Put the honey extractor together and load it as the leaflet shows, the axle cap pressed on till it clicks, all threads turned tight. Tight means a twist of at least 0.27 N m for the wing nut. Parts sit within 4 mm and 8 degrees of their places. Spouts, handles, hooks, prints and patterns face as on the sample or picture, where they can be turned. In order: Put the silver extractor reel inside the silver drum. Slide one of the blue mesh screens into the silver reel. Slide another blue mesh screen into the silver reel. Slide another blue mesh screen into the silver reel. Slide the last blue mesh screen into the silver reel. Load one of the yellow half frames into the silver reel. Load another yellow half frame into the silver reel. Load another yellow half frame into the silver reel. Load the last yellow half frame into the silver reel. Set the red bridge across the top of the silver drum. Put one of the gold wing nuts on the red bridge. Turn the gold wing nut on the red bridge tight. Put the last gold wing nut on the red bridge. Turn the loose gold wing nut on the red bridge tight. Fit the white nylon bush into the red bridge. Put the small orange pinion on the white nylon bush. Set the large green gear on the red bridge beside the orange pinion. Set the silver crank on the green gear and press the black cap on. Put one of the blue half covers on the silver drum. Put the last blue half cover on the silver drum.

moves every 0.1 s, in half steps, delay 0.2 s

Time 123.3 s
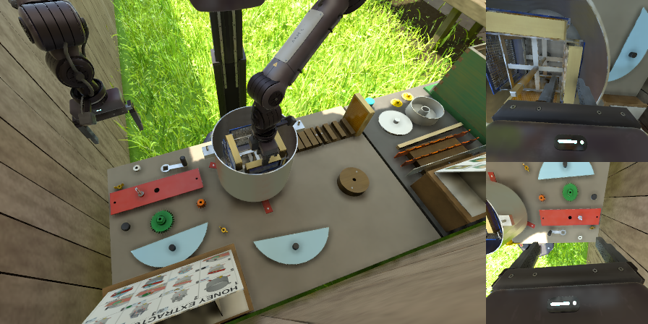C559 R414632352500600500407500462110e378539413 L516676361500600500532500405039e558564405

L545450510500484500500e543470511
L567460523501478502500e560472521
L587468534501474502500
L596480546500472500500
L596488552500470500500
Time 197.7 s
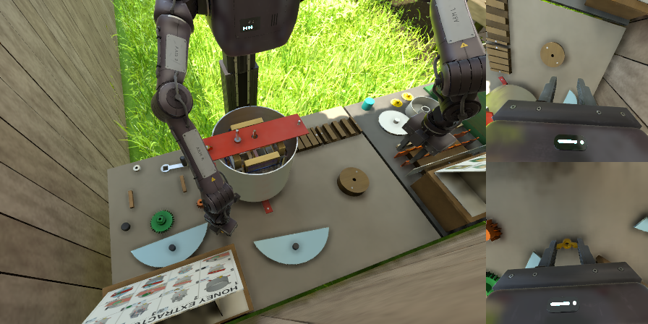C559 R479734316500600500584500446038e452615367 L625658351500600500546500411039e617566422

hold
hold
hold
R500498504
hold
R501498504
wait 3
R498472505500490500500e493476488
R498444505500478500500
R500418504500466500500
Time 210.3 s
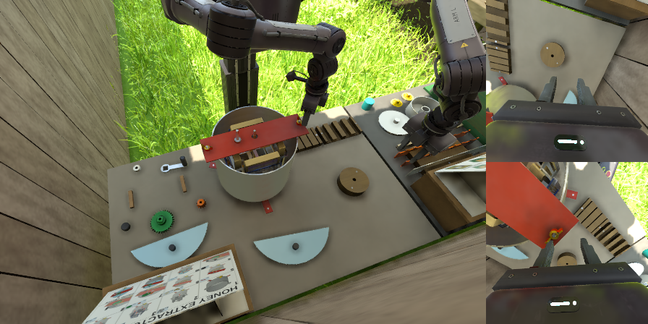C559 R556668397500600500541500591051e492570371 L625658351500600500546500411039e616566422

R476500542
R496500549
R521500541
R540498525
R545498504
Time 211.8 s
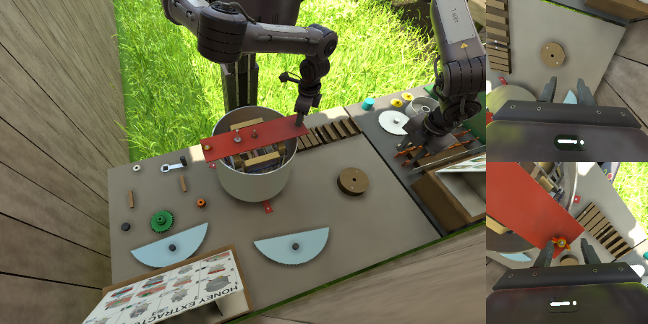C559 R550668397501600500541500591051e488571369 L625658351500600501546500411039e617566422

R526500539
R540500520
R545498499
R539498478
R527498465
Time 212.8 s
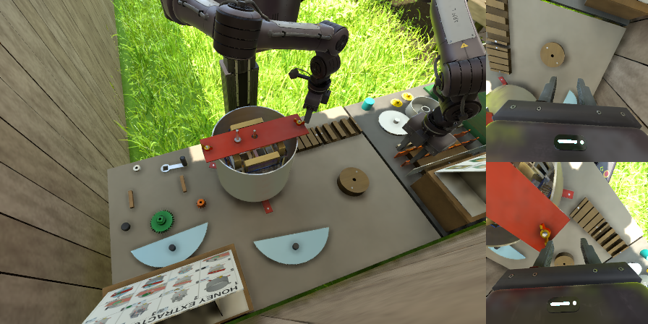C559 R559668401500600500541500591051e496572373 L625658351500600501546500411039e616566422

R497500497
R495500493
R494500490e498492501
R495500487e498492501
R496498489e494500496
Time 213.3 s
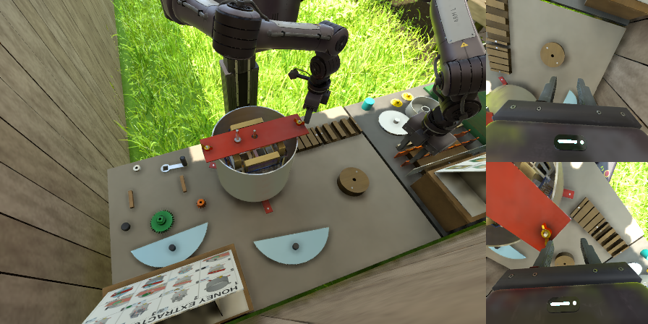C559 R559668400500600500541500591051e496572373 L625658351500600500546500411039e617566422

R492498490e494502496
R489500494
R488500496
R486498497
R485498495
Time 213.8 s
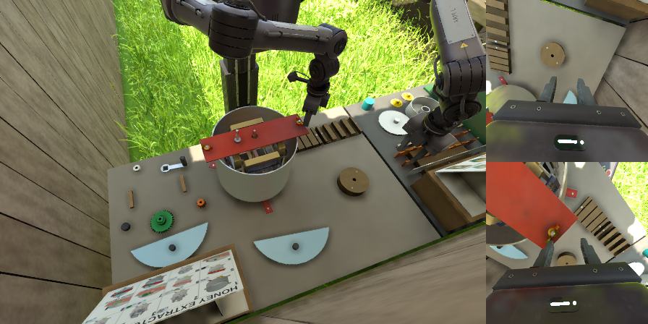C559 R558668397500600500541500591051e494571372 L625658351500600500546500411039e617566422

R486498497
R487500499
R486500501
R486498501
R486498501
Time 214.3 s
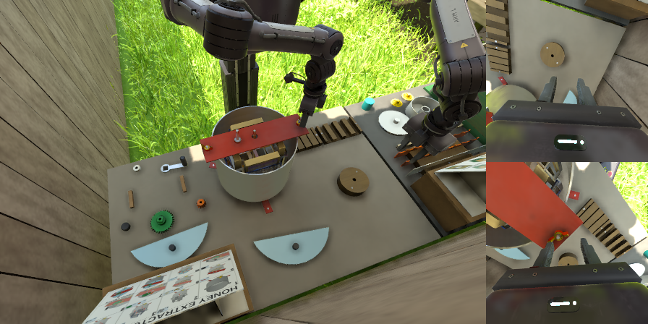C559 R555668396500600500540500591051e492570371 L625658351500600500546500411039e617566422

R486498501
R482498503
R496498500
hold
hold
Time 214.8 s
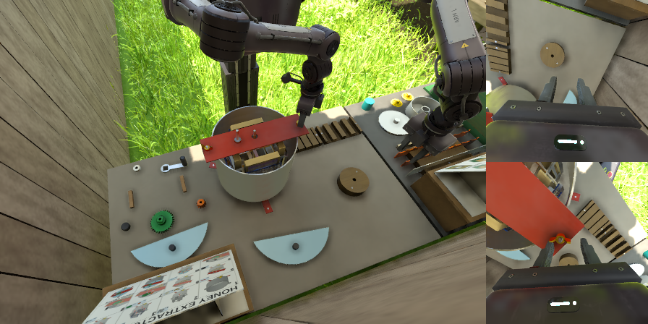C559 R553668396501600500540500592051e489570370 L625658351500600500546500411039e617566422

hold
hold
hold
R504494500500482500500
R510488503500462500500
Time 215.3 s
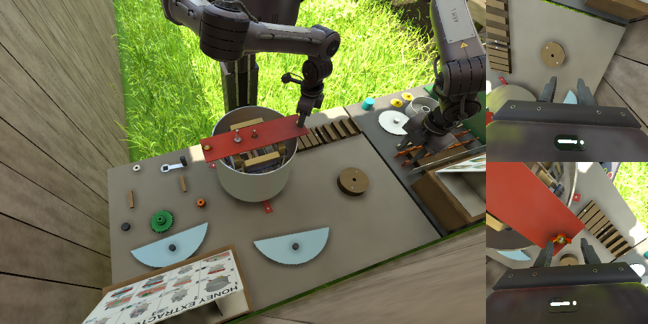C559 R553668396500600500540500592051e490570370 L625658351500600500546500411039e617566422

R507482501500444500500
R503478501500432500500
R488486498500426500500
R476496494500424500500
R474506493500424500500
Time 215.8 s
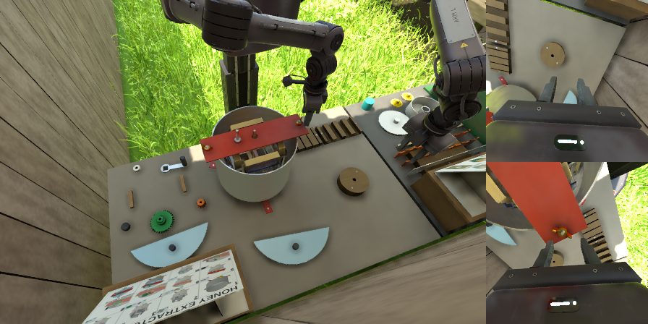C559 R555665396500600500501500600051e492565372 L625658351500600500546500411039e617566422

R476512494500424500500
R487518499501430502500
R494522500501438502500
R496520501500454500500
R498512501499472498500
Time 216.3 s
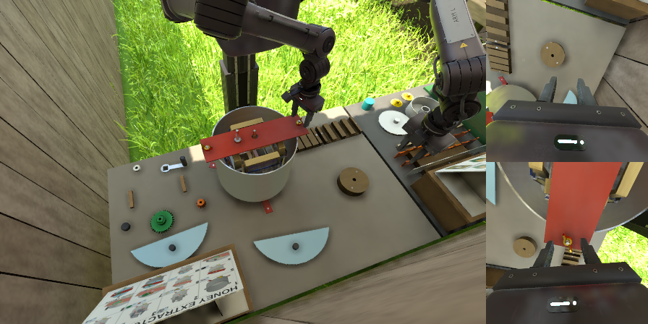C559 R550667394499600500435500576051e490560373 L624658351500600500546500411039e617566422

R496504501500486500500
R496500501
hold
hold
R496500501500502500460
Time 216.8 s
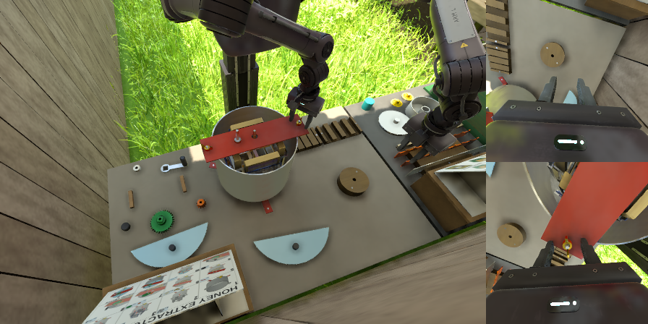C559 R550670394499600500418499557051e492560374 L625658351500600500546500411039e617566422

R496498501500502500460
R496498501499500498460
hold
R498498501500500500460
R498498501500500500470
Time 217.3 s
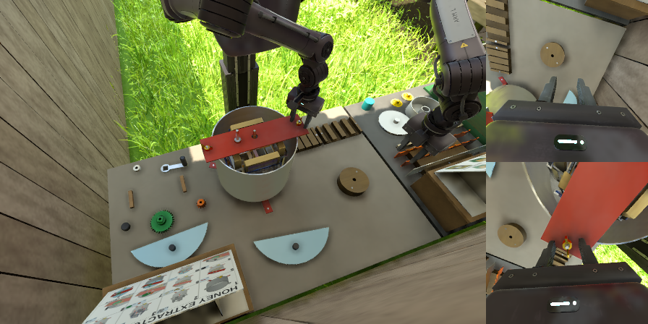C559 R550671394499600500418500558037e491560374 L625658351500600500546500411039e617566422

hold
hold
hold
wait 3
R498500501500522500500
R498500501500542500500
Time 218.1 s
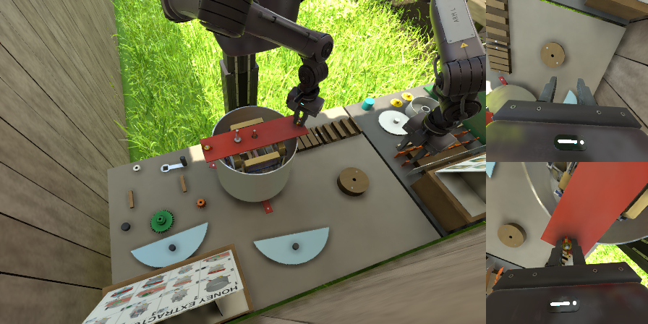C559 R550670394499600500418500558016e491560374 L625658351500600500546500411039e617566422

R498500501500550500500e498512494
R498500501500550500500
R498500501500538500500
R500500500499524498500
R500500500499520498500
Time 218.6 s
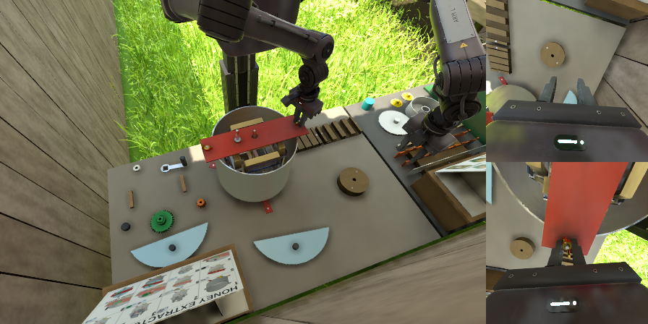C559 R550670394499600500442499581017e491562373 L625658351500600500546500411039e617566422

R500500500500520500500
R498500501500518500500
R500500500499518498500
R500498500499520498500
R500498500500520500500
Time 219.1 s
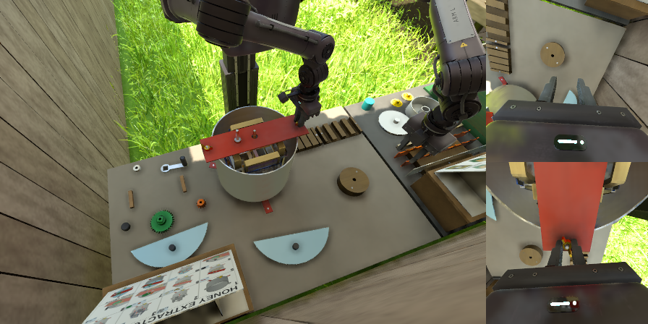C559 R550670394499600500458499591016e490564372 L625658351500600500546500411039e617566422

R498498501500520500500
R498498501499520498500
R498500501500518500500
R498498501498518501500
R498498501498520501500
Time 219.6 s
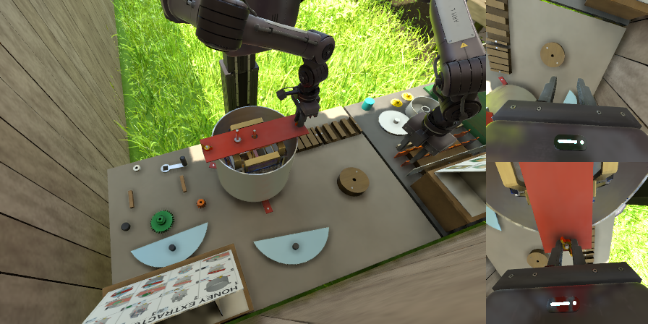C559 R550670394499600500471499596017e489565371 L625658351500600500546500411039e617566422

R498498501500520500500
R498498501499518498500
R498498501499520498500
R496498501500498500500
hold
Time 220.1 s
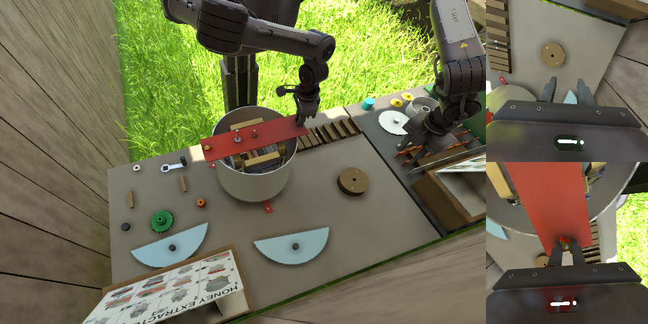C559 R550670394499600500487500599017e489567370 L625658351500600500546500411039e617566422

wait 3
R496498501500496500540
R496498501500496500540
R496498501500496500540
R496498501500496500540
R496498501500496500540
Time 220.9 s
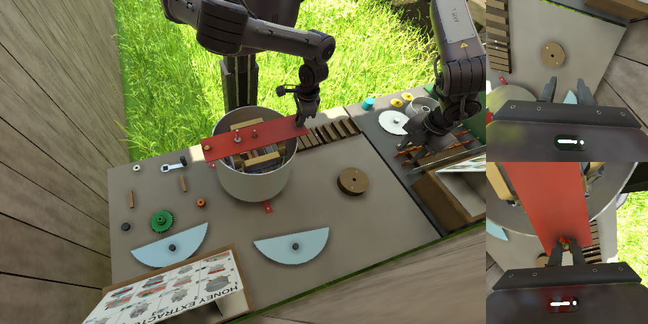C559 R550670394499600500488500599017e489567370 L625658351500600500546500411039e617566422

R498498501500498500531
R499500503
hold
hold
R496498501
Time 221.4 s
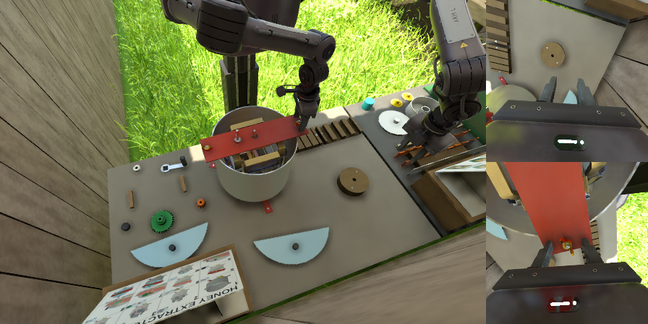C559 R550670394499600500486500599057e489567371 L625658351500600500546500411039e617566422

hold
hold
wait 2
R498474501500500500490
R498446501
R493424499
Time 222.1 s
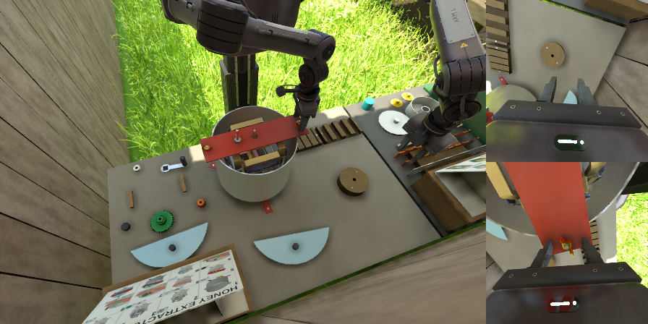C559 R550670394499600500486500599057e489567370 L625658351500600500546500411039e617566422

R489410494
R480406482e461444505
R467410472e451430511
R453426463e439438509
R440442457
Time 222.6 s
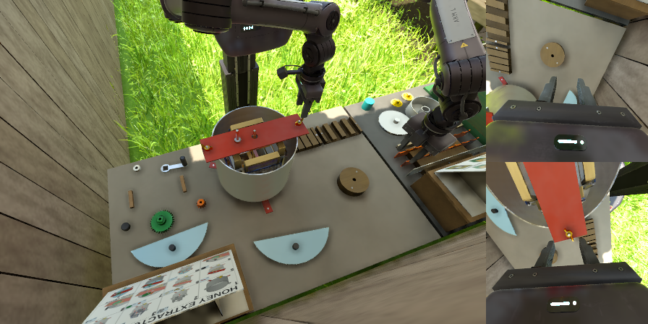C559 R549652393499600500486500599047e482555371 L625658351500600500546500411039e617566422

R424464451
R415482448
R407500451
R403512457
R402522464
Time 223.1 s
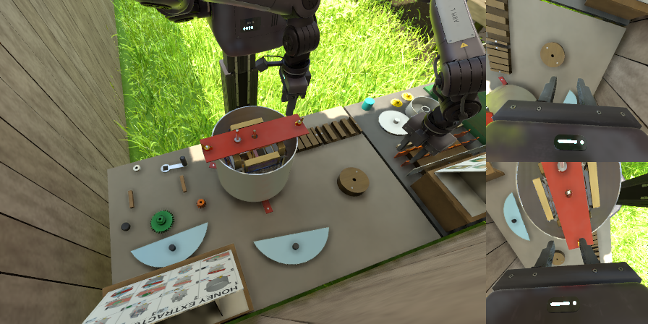C559 R531636379499600500486500599047e460545371 L625658351500600500546500411039e617566422

R402528470e413516504
R403534474e418520509
R404538476e418528511
R404542480e420534515
R403546485e422536520
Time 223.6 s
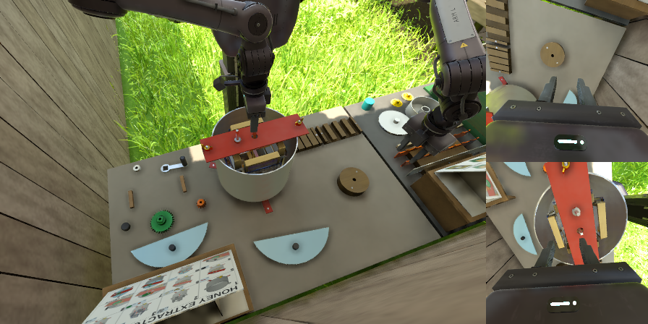C559 R504643369499600500486500599047e434549371 L625658351500600500546500411039e617566422

R405548488499508503500e428536524
R405548493500514504500e432546525
R406548497499516507500e435552526
R407550498499518507500e444546531
R408552500499520507500e448540536
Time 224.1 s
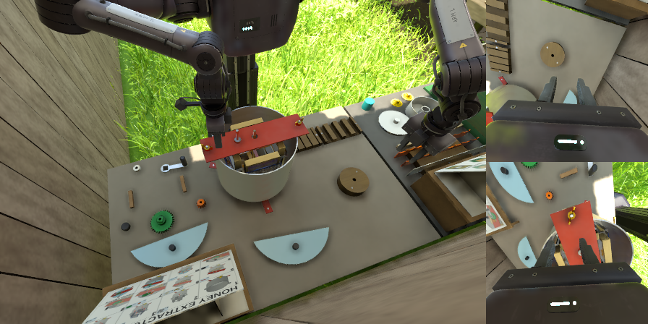C559 R477656364498600500492499600047e411560378 L624658351500600500546500411039e617566422

R408552502499520507500e449546540
R408554507500520506500e451556545
R409554508500522506500e455560550
R409554510501522508500e458556551
R408554513501522508500
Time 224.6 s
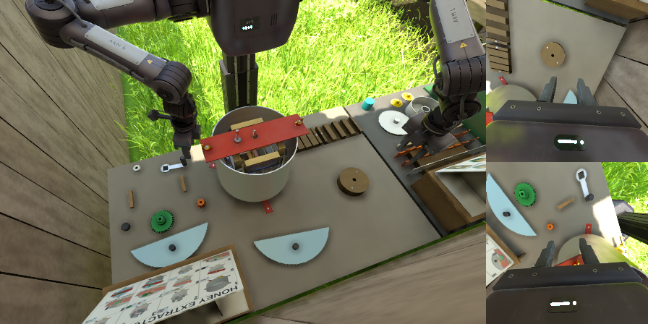C559 R452671364492600501510500599047e395574391 L624658351500600500546500411039e617566422

R411554514501522508500
R412556518501522508500
R413556520501522508500
R413556520500522506500
R415556523500520506500e491502521
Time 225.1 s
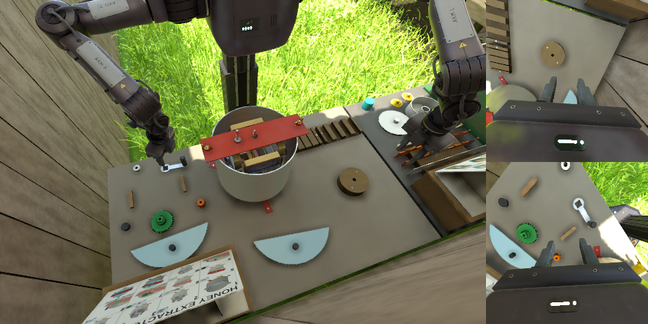C559 R426687368485599506531499595047e385585406 L624658351500600500546500411039e617566422

R415556525502520506500e497498508
R417558524502520506500e499498498
R420558526502518506500
R421560529502518506500
R422560531502516506500
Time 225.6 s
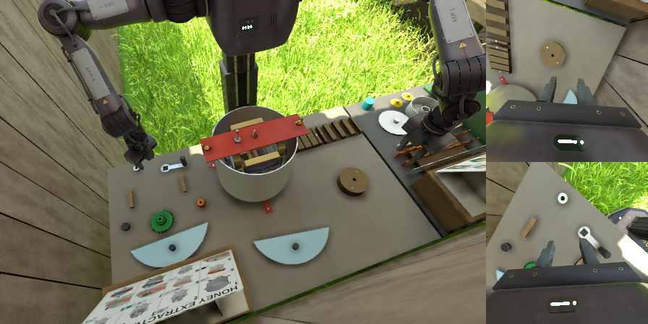C559 R402704374481598511550500587047e383586412 L624658351500600501546500411039e616566422

R432558529501510504500e510510477
R443554525499506503500e511516478
R462542517498502501500e510518481 Le498506494
R481528512e511514485
R493514509
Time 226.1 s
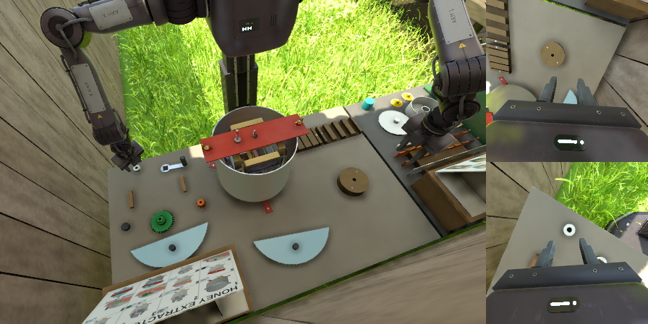C559 R381721381479596516560500580047e385589407 L624658351500600500546500411039e616567422

hold
hold
hold
hold
hold
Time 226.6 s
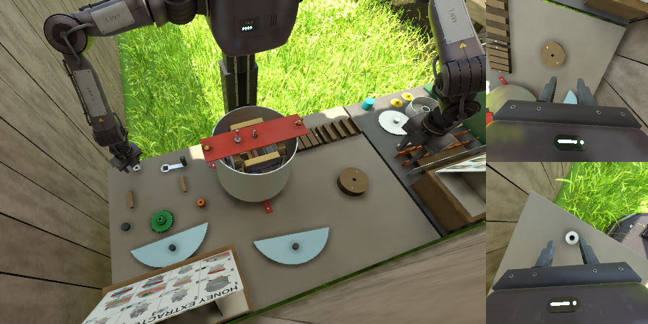C559 R379725382479597515560500580047e386590405 L624658351500600500546500411039e617566422

R503498503
hold
R503498503
hold
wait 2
R499518513
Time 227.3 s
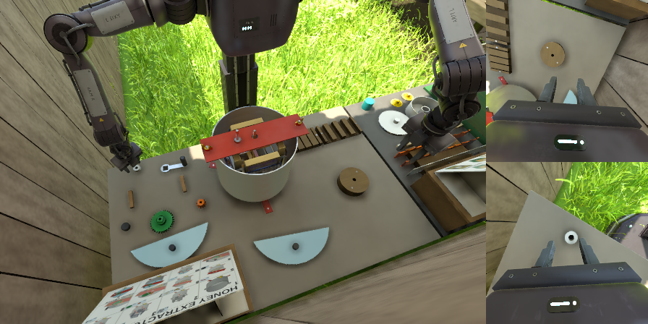C559 R379725383479597515560500580047e386590405 L624658351500600500546500411039e617566422

R498538522
R500540515
R500532506
R501518502
hold
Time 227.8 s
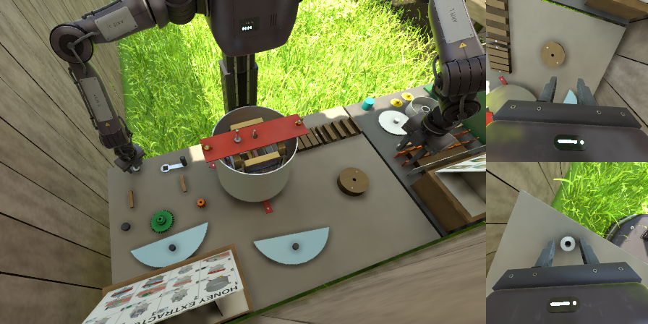C559 R379731385479597515560500580047e388594401 L624658351500600500546500411039e617566422

hold
hold
hold
hold
R500498500
hold
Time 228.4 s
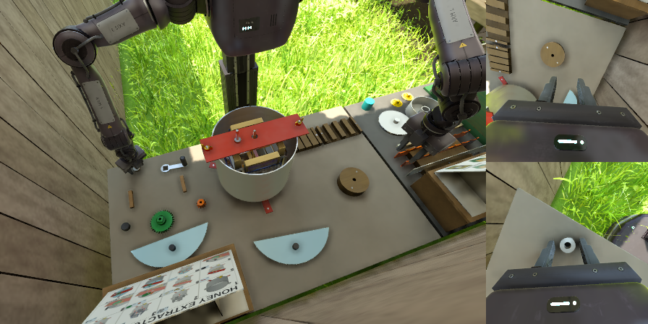C559 R379734386479597515560500580047e389596400 L624658351500600500546500411039e617566422

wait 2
R503498501500500500460
R503498501500500500460
R501498502500500500460
hold
R501498502500500500467
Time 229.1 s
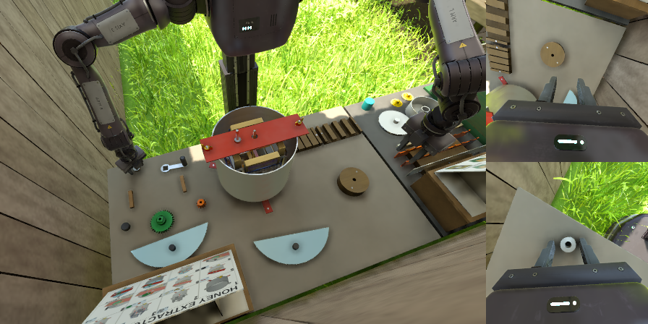C559 R379734385479597515560500580047e389596400 L624658351500600500546500411039e617566422

hold
hold
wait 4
R510480494
R523462482
R542452464
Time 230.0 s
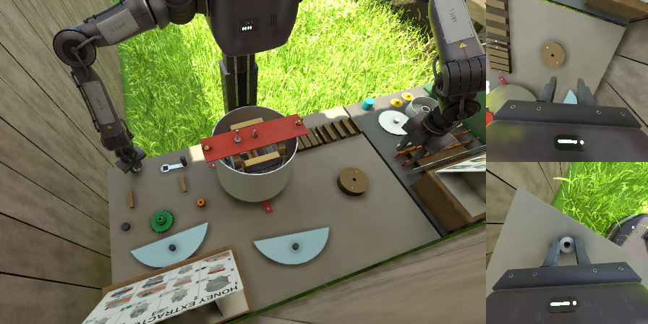C559 R379734385479597516560500580028e389596400 L624658351500600500546500411039e617566422

R558446451
R568444445
R572446443
R575446446
R577444450
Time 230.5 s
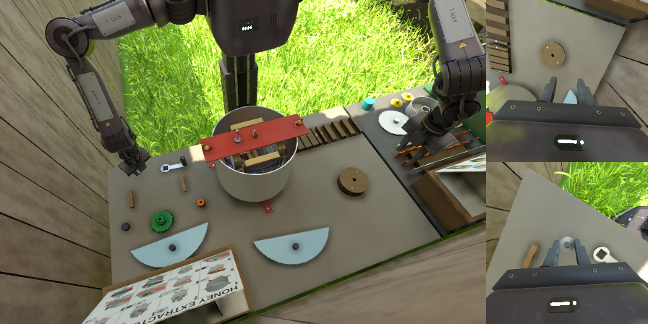C559 R391721374480597515560500580028e388591401 L624658351500600500546500411039e617566422

R578442454
R579442455
R581442459
R581440461
R583438465
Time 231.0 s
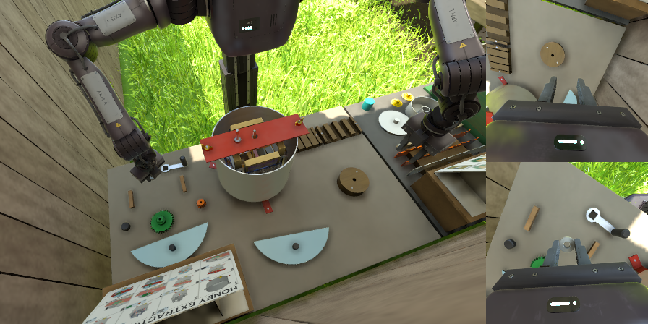C559 R413706359479597515560500580028e392591394 L624658351500600500546500411039e617566422

R585436470
R585436475e548480447
R584434479e553464444
R584432484e555452448
R582432491e561446454
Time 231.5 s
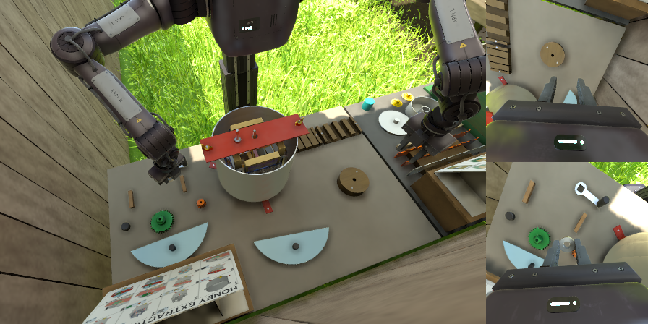C559 R436689349480597515560500580028e401589382 L624658351500600501546500411039e617566422

R583430497e564438460
R582430502e566440465
R583430508e566442471
R583432514e568440477
R582432521e572432486
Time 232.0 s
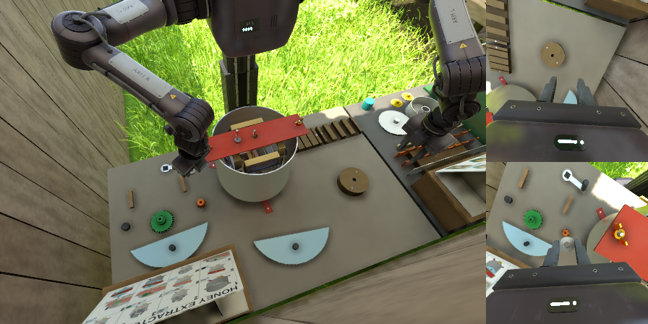C559 R459669346479597515560500580028e417573371 L624658351500600501546500411039e617566422

R580432528e574424496
R579434537e573424505
R578438544e572426514
R575444554e570432519
R572452562e560454515
